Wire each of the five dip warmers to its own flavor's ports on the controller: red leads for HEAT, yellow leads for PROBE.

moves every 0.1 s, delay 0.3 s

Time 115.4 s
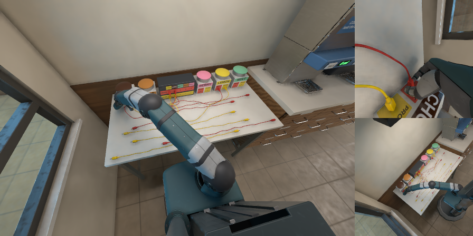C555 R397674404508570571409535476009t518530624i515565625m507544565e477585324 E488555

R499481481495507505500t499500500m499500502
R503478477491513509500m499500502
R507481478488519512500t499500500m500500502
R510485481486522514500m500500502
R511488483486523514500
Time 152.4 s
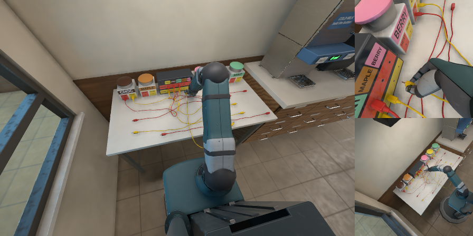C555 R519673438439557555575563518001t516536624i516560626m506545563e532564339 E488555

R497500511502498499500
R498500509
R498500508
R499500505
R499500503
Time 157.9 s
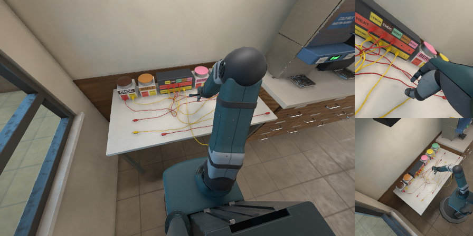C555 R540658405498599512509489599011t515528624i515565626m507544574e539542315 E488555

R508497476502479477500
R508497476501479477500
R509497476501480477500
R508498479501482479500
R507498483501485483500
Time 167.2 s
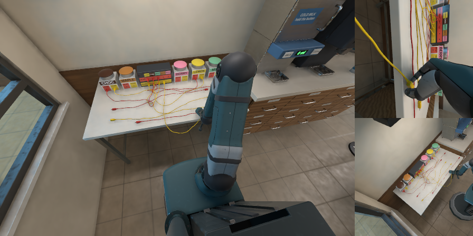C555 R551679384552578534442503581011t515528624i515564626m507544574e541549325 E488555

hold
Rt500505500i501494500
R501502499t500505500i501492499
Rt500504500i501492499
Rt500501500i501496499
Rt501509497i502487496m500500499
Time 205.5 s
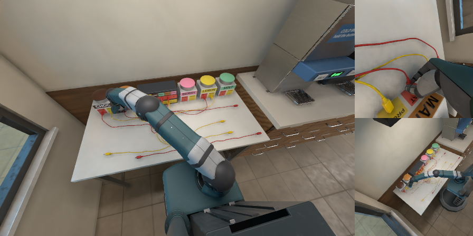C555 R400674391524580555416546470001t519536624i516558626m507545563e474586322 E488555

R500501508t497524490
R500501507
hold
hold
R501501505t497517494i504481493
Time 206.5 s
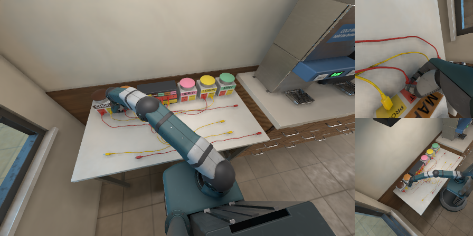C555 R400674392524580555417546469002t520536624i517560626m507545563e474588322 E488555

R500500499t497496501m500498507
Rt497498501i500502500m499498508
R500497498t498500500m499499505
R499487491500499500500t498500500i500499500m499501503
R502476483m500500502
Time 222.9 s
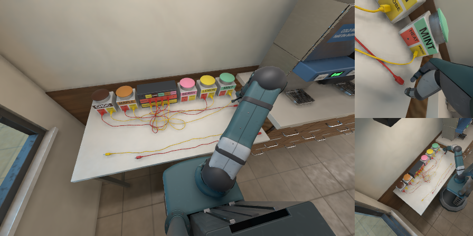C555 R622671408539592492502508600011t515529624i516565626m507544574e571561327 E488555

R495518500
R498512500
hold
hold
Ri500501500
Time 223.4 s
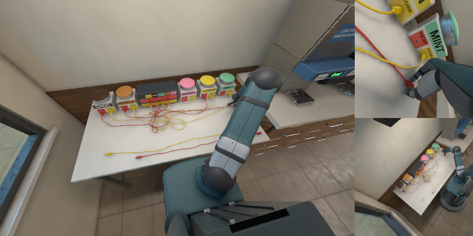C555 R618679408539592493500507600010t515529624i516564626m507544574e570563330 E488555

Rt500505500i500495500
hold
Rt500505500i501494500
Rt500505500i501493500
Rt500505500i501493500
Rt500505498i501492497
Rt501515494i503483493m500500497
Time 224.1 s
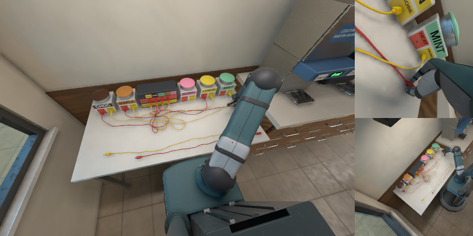C555 R618679408539592494500507600005t515533625i515561626m507544574e570563330 E488555

Rt503524490i505475488
Rt503525489i505475488m500500497
Rt503525490i505474488m500500497
Rm500500497
Rm500500497
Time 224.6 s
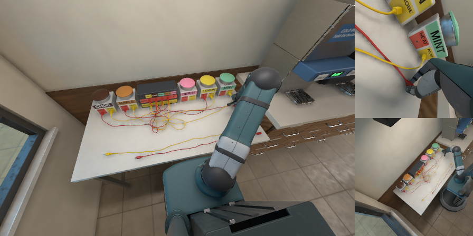C555 R617679408539592494500507600001t516535624i516558626m507544572e570563330 E488555

Rm500500497
hold
R500500499499499500500m500500497
R500488499497496498500
R499475500495492496500m500500497
R493468500492485492500t501518493i503481492m500500497
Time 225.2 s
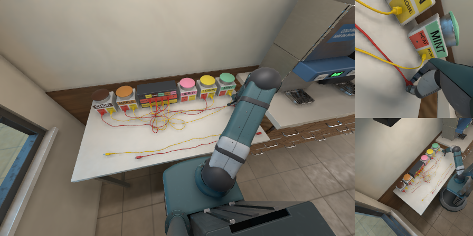C555 R617679408539592494500507600001t516535624i516558626m507544567e570563330 E488555

R488469500489478489500t501511497i502488496
R485477500488474488500m500501499
R483486501488473488500t501514496i503485495
R482492501488473489500t501513496i502487495
R482495500489473489500t501512496
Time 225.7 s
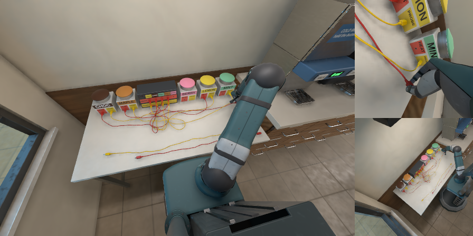C555 R615667408550586493480519596001t516535624i516558626m507545563e566557326 E488555

R482500499489473489500t501511496
R483503499489473489500i502487496
R483506499490472489500
R484509499490472490500
R484511500490472490500
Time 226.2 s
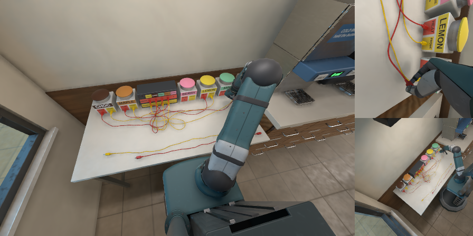C555 R606662408568573507444546569002t516535624i516559626m507545563e561553325 E488555

R485513502490472491500t501513496i502486495
R486514506490471491500t501515495i503483494
R487515512491472491500t502518494i504481492
R491515518493476493500t502520493i504479491
R494513520495481495500t503523491i504476489
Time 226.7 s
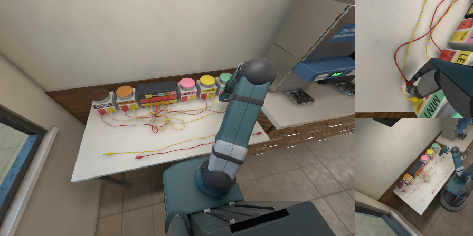C555 R598667409571562532430567524002t516535624i516559626m507545563e558554327 E488555

R496508514497488497500t503525490i503474488
R498504506499494498500
R499501502t502522491i504478490
Rt502515495i503485494
R500500500t501511497i501488496
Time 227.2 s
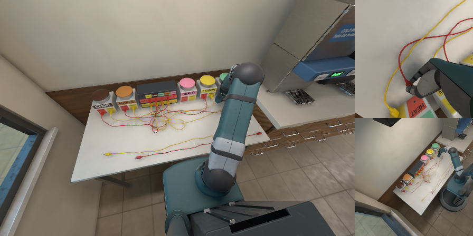C555 R593674418562560551436576488001t516535624i516558626m507545563e557561334 E488555

Ri500488496
hold
hold
R504501510505503500500
R508503519510506499500
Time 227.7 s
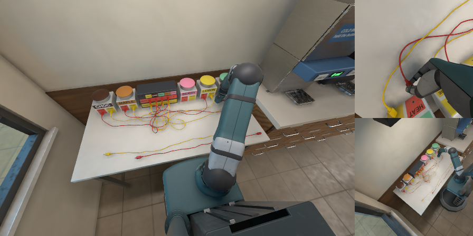C555 R593674419561559553437577487002t516535624i516559626m507545563e557562334 E488555

R507503522509505500500t502513496i502486495
R504501520506503500500t502515495i502483494
R501500514504502500500t502513495i502485494
R499500509t501511496i502487495
R498500505
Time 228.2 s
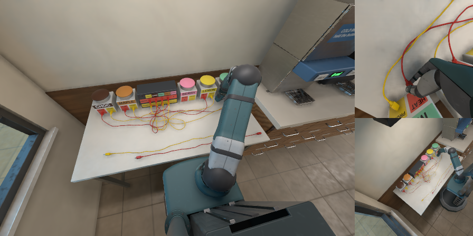C555 R595675425565554554437578499002t516535624i516559626m507545563e558565336 E488555

R499500503i502488496
hold
R500500502t499514495i502485495
Rt500517494i503483493
Rt500519493i504480492
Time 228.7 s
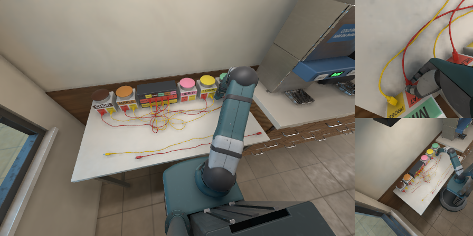C555 R596675430565552555437577502002t518535624i516558625m507545563e558567339 E488555

Rt500522492i504476490
R500499498t500524490i504474488
R501499494t500518494i501480492
R502500492t500510497i499487495
R502501493t501510497
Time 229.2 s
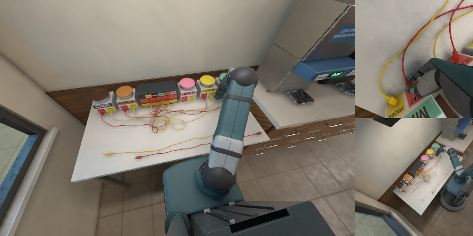C555 R596675430565552555437577502001t517536624i519558626m507545563e558568339 E488555

hold
hold
R500500499
hold
hold
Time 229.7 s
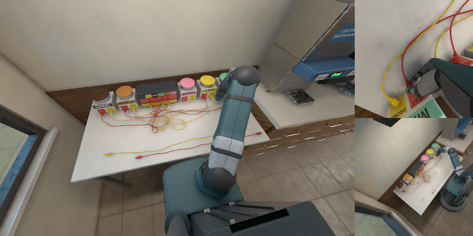C555 R596675427566552555437578502002t516535624i516558626m507545563e558566337 E488555

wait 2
R500499501497498500500
R500499502495496500500
R500499503494496500500
R500500503495497500500
R499500504497498500500
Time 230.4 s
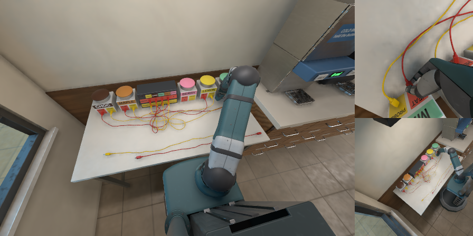C555 R596675427565553555437578499002t516535624i516558626m507545563e558566337 E488555

R499500506
R499499505
R499500503
Rt501512496i502488496
R500500502t501514495i502485495
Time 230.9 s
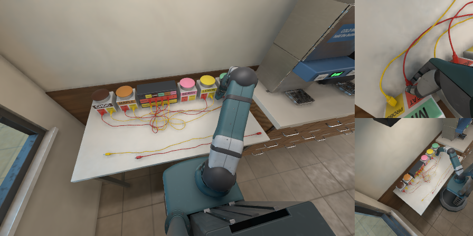C555 R596675429562557554437577492002t516535624i516558626m507545563e558568339 E488555

Rt501517494i503483493
Rt501519493i504480492
Rt502522491i505476489
R500500502499498500500t502525490i504474488
R500499503497497499500
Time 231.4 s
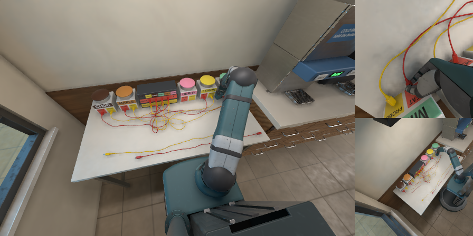C555 R596675430562557554437577492002t517535624i516559626m507545563e558569339 E488555

R501498505497497500500
R500499506498498500500t501524490
R500499507498498500500
R500499508498498500500
R500499508499498500500
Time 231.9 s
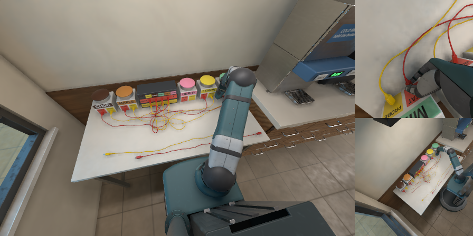C555 R596674431561559554438577487001t518536624i517558626m507545563e558570340 E488555

R500498509499498500500
R499499509
R499500510
hold
R501500507
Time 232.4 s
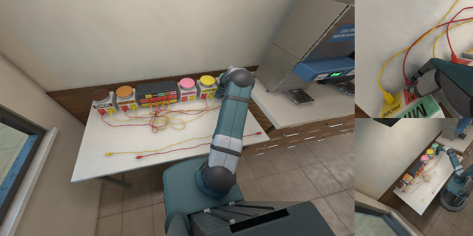C555 R595674432559561553438576482001t519536624i517559626m507545563e558572342 E488555

hold
Rt497523491
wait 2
R501501505t498512496i501486495
R501501503t500500499i500499500
R501500502t500498500i500502500
R501500501t500496500i500504500
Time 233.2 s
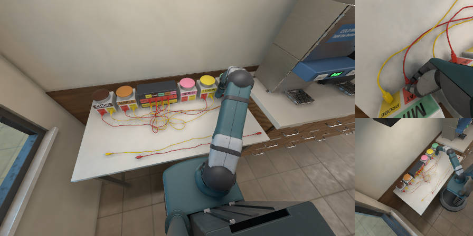C555 R595674433559561553438576482001t519536624i517559626m507545563e559573342 E488555

R501500499t499494500i500506499m500499503
R501500499t497494500i499505499m500499506
Rt497496500i499503499
Rt497499500i498500500m499500506
R498498499m499500505
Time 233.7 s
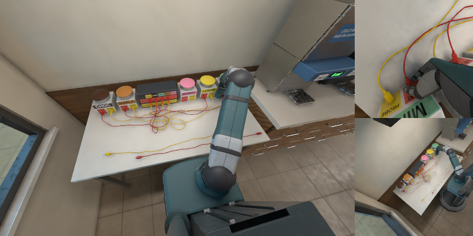C555 R596674432559560554438576482009t519531624i517564626m507545564e559572341 E488555

R492491492501502501500m500500502
R485484484503505502500m500500502
R483481474506513504500m500500502
R486482469508521507500
R491485468510526509500
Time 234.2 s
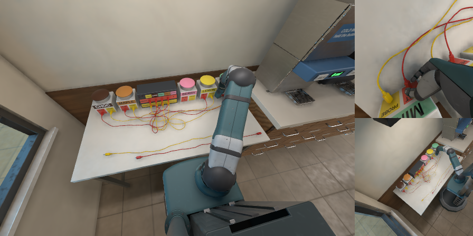C555 R593672430560560553437576485011t516529624i515566625m506544572e558570340 E488555

R494488470510527510500m500500501
R496490472510526510500
R498490472510526511500
R498491472511526511500
R498491473511526512500
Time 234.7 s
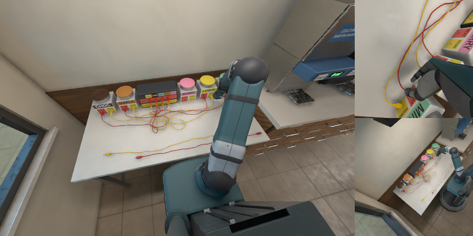C555 R588664414570562536429566525011t516529624i515565625m506544574e553554328 E488555

R499491473511525512500
R500491473511525512500
R500491472512525513500
R500491472512524513500
R500491472512524513500
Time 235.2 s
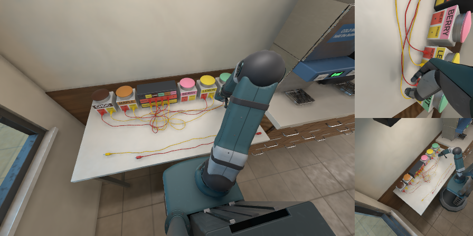C555 R587659398568571517440541569011t516529624i515565625m506544574e552544316 E488555

R501492473512523514500
R501493476511521512500
R501494480509517510500
R501497488505509506500
hold
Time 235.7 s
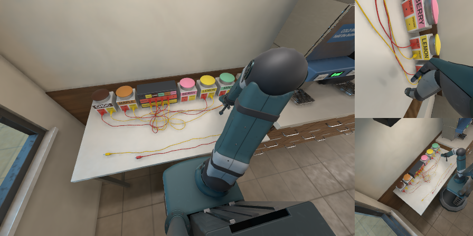C555 R586655384555583508468513594011t516529624i515565625m506544574e549537304 E488555

hold
R501500500500500500500
B499500500
B491500500
B476500500
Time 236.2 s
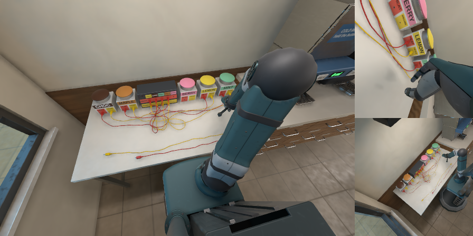C555 R586654379548587507482502598011t516529624i515565625m506544574e549535299 E488555

B461500500
B451500500
B447500500
B451500500
B460500500
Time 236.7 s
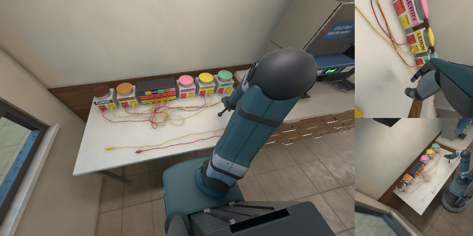C555 R586654379548587507482502598011t516529624i515565625m506544574e548535302 E488555

B474500500
hold
hold
hold
hold
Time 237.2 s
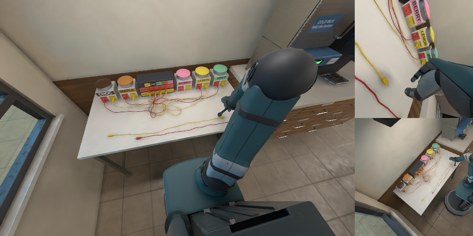C555 R586654379548587507482502598011t516529624i515565625m506544574e548535300 E488555

hold
hold
R500510500
R500520500
R500529500
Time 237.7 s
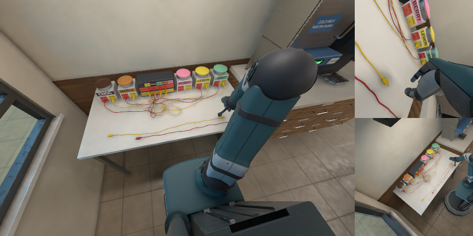C555 R586654379548587507482502598011t516529624i515565625m506544574e549535299 E488555

R500532500
R500529500
R500523500
R500514500
hold
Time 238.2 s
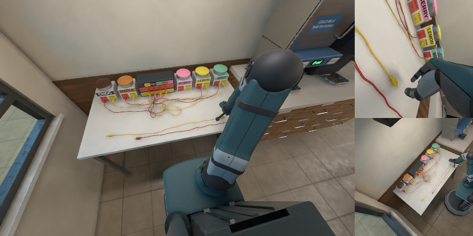C555 R586667379548587507482502598011t516529624i515565625m506544574e553540308 E488555

hold
hold
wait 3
R494509498501500500500
R490517497502499500500
R492520498
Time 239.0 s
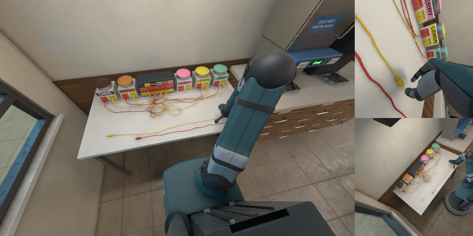C555 R586671379548587507482502598011t516529624i515565625m506544574e555543313 E488555

R497517499
R499510500
hold
hold
Rt500503500i501495500
